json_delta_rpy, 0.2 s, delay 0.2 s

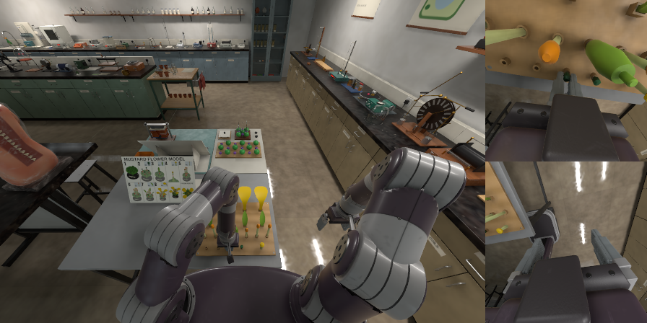R 315 -376 229, 0 0 -100, 0 -100 0, 94. L 296 63 34, 0 0 -100, 0 -100 0, 13. Base. Camera 24 -2 897, 71 0 -70, 0 -100 0

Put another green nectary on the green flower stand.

{"left": {"position": {"x": 1.1, "y": 2.6, "z": 36.9}, "grip": 0.03}}
